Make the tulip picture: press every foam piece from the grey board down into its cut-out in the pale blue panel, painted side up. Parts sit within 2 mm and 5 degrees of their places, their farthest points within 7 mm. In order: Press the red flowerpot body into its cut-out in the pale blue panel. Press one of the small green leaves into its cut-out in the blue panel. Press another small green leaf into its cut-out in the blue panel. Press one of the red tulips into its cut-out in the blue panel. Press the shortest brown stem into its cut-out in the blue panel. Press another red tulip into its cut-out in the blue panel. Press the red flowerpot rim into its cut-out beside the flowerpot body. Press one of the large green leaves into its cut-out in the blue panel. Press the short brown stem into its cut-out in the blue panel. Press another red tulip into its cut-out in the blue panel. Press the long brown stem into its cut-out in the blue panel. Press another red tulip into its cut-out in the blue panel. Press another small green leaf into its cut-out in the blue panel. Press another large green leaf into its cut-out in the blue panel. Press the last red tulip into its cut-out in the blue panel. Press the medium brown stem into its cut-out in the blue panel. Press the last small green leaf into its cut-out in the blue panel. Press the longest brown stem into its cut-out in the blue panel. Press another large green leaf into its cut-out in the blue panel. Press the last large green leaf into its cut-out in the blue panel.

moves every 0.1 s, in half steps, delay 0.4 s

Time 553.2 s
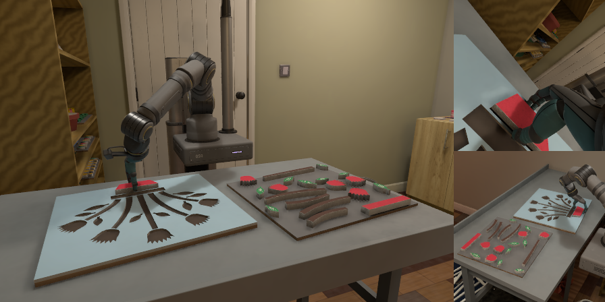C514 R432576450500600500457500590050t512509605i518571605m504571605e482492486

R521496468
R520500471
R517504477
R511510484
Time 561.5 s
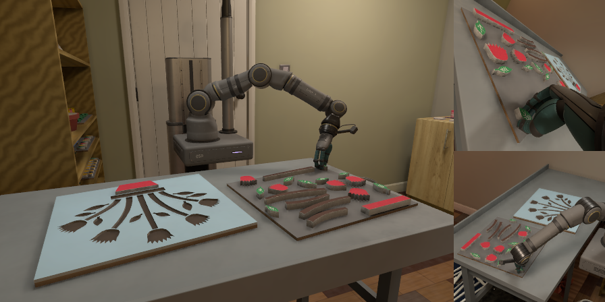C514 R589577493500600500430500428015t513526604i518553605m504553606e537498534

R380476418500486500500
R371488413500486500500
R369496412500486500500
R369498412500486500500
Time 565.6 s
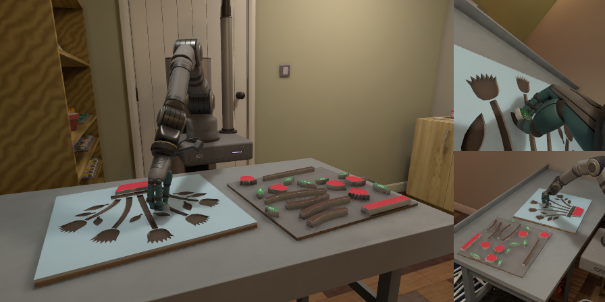C514 R464573406500600500474500403015t513526604i518553605m504553606e472480495

R500516500
R500514500
hold
hold
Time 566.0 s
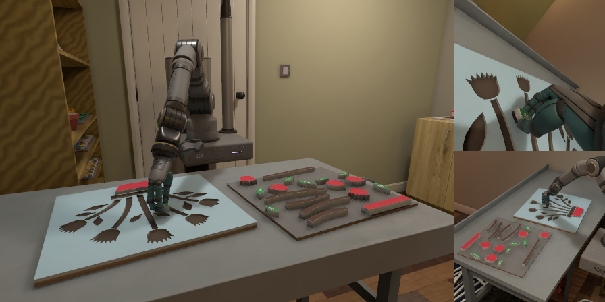C514 R463575406500600500472500404015t513526604i518553605m504553606e473480494

hold
hold
hold
R498500498t500501500
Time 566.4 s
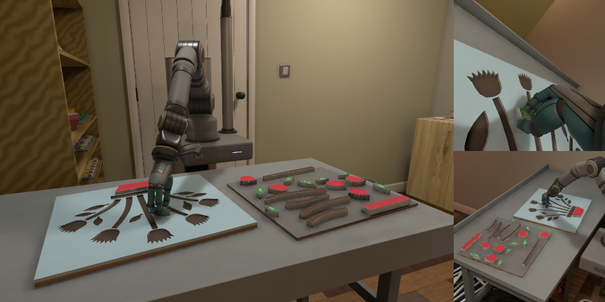C514 R464577406500600500472500404014t513526604i518553605m504553606e474481494

R499500496t500499500i500499500
Ri500501500m500501500
R500498498t500498500i500502500m500502500
R500490498t500498500i500503500m500503500
R500484500t500497500i500503500m500503500
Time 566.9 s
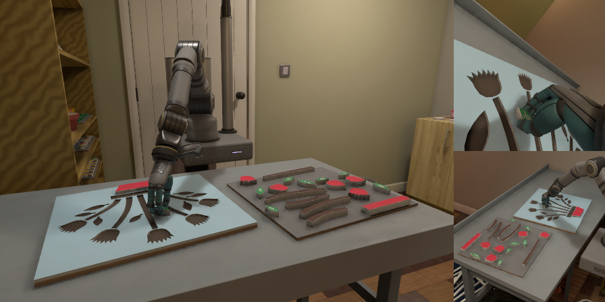C514 R463577406500600500472500404015t513526604i518553605m504553606e474481493

R500478500m500503500
R499476504
R502480511m500501500
R504486519
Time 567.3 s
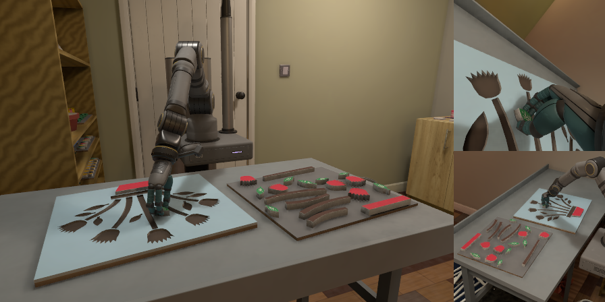C514 R463576406500600500472500404020t512523604i518556605m504556606e474481494

R505494524
R506502522
R505508515
R502514509
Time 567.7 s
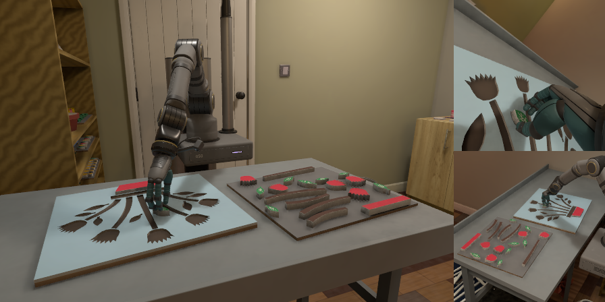C514 R464573407500600500472500404023t512522604i518557605m504558606e474479496

R501518504
R500520502
R500522502
R500524502
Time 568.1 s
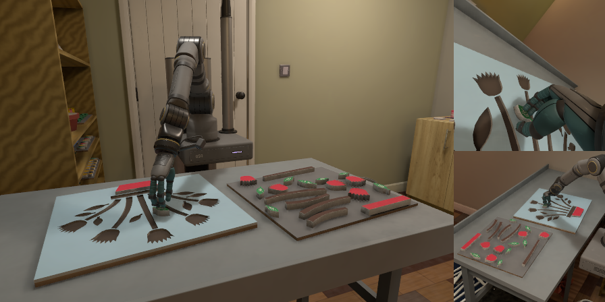C514 R465573410500600500472500404023t512522604i518557605m504558606e475477497

R497522504
R497518504
R498506502i500501500
R498494502
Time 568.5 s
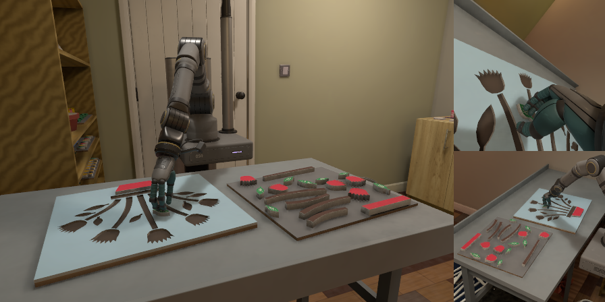C514 R465575410500600499472499404022t512522604i518557605m504557605e476478496

R496480501m499500500
R496468499
R498462500
R500464500
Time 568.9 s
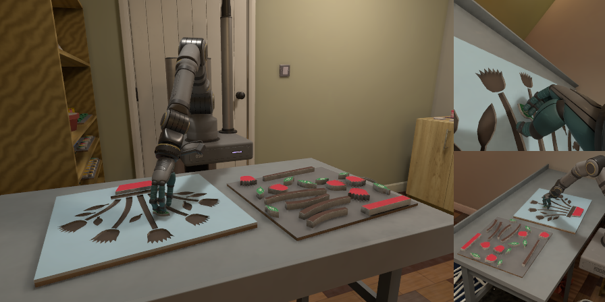C514 R464576410500600499473499404023t512522604i518557605m504557605e476479496

R500474500m501500500
hold
hold
hold
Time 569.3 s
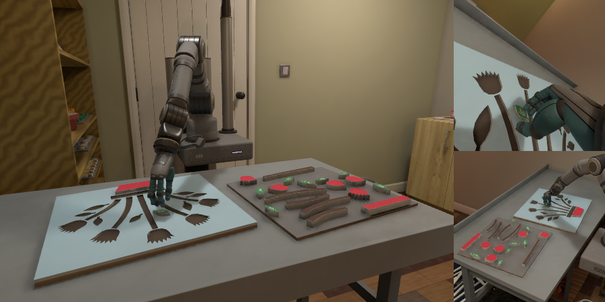C514 R464571410500600500472500404023t512522604i518557605m503557605e474476498

hold
R513498498500504500500t500496500i500503500m500503500
R529498498498508498500t500494500i500505500m500505500
R558498495496516497500e555502499
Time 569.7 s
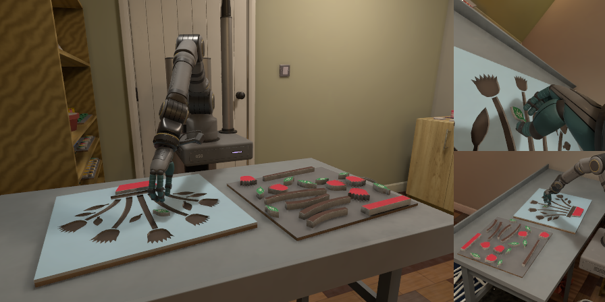C514 R464569410500600500472500404023t512522604i518557605m504557605e474476499

R583496494495524497500e579504502
R609496494495532497500
R626492491493536496500
R637492491493540496500
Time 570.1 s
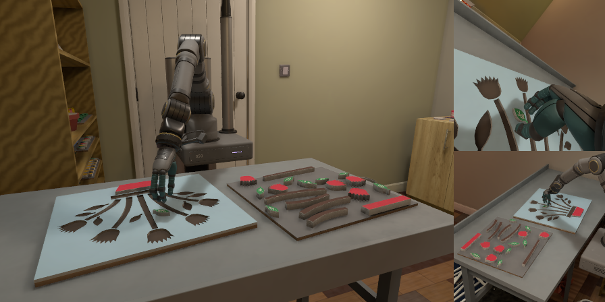C514 R468569410501600500469500405032t512517604i518561605m504561605e477475499

R638492491490540498500
R640492492490540498500
R640494492490540498500
R642496492490542498500
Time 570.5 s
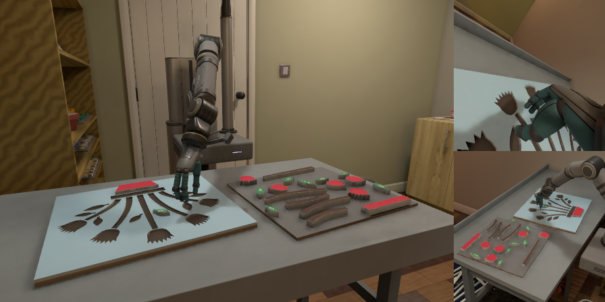C514 R486568409503600496452498412033t512516604i518562605m504562605e493478499

R640502492490540498500
R632512494490538500500
R617524495492534500500
R588530498494528499500
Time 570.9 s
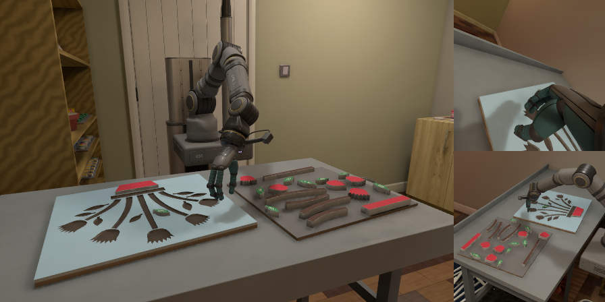C514 R507567407502600491434494425033t512516604i518562605m504562605e507485500

R560530498496520499500
R533522500
hold
hold
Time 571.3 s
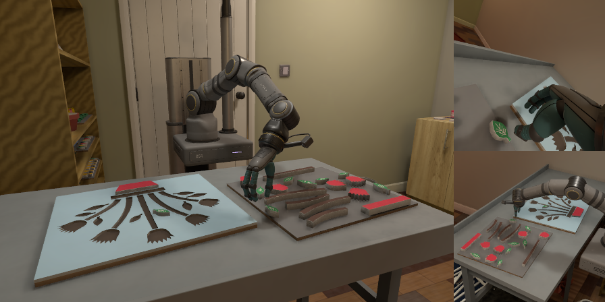C514 R526570406500599486421491439033t512516604i518562605m504562605e517498498

hold
hold
hold
hold
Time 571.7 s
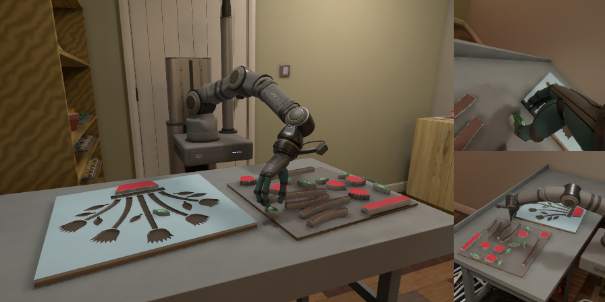C514 R531573406499599485418491443033t512516604i518562605m504562605e518504497

hold
hold
R498498498
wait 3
R496508501t500503500i500498500m500497500
R494516501500498500500t500509500i500492500m500492500
R494524501t500504500i500495500m500497500
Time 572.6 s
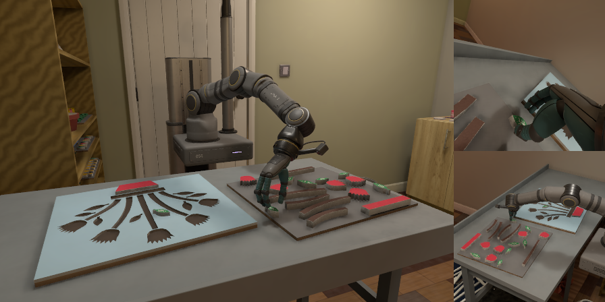C514 R531573406499599485418491443033t512516604i518562605m504562605e518504497

R496524501t500502500i500499500
R498522502t500501500i500498500m500498500
R498516500t500504500i500495500m500495500
R498510500i500495500
Rt500504500i500496500m500496500
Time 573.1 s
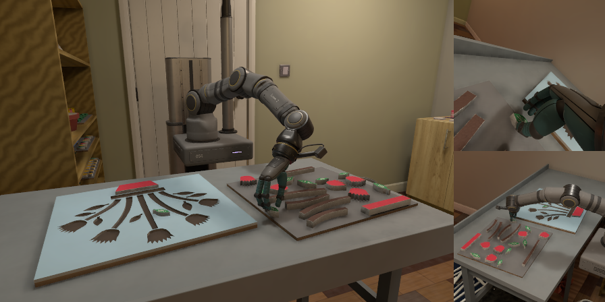C514 R530576406499599485419491443023t512521604i518557605m504558605e519505497

R498502500t500501500i500499500m500499500
hold
Rt500502499i500498499m500499499
hold
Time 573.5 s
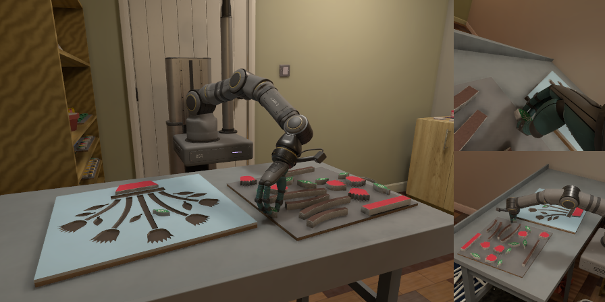C514 R530578406499599485419491443016t512524605i518553605m504553605e519506496

Rm500499500
Rt500502500i500499500
R498496500
R498482500
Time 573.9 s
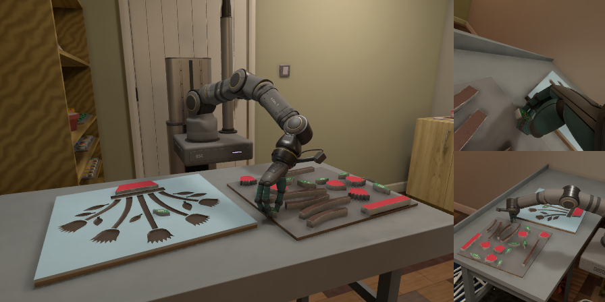C514 R530578406499599485419491443015t513525604i518552605m504553605e519506496

R494466499
R474442499
R446430495500502500500
R407436493500504500500
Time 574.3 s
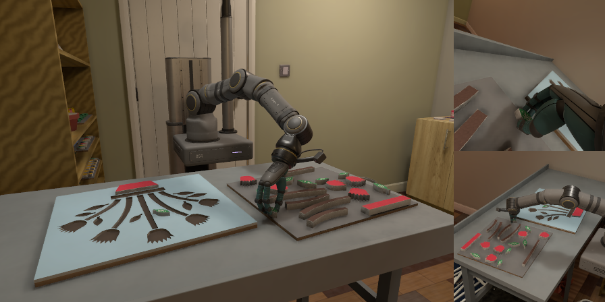C514 R530578406499599485419491443015t513525604i518552605m504553605e519505497

R378454489500506500500
R355474489500506500500e451442498
R347488489500508500500e448454494
R345496489500508500500e447462489
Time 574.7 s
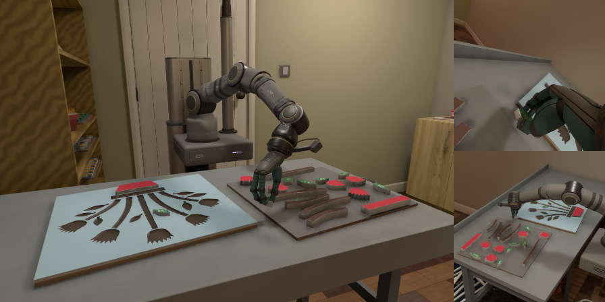C514 R524569405499599485418491443015t513525604i518552605m504553605e516498498

R345498489
R343500489500506500500
R343500489500506500500
R343500489500508500500
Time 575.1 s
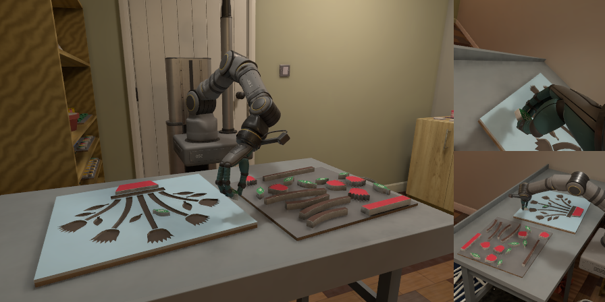C514 R501565404499599485416491446015t513525604i518552605m504553605e509489497

R343498489500508500500
R343498489500508502500
R345500489500508502500
R346502487
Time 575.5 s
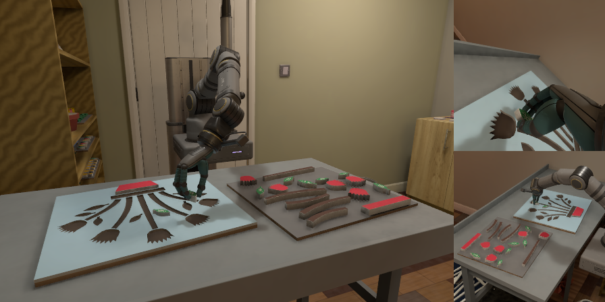C514 R477566402499599485414491449015t513525604i518552605m504553605e500486495

R347504487498506500500
R353516489498506500500
R367530491498506500500
R401538494500506500500
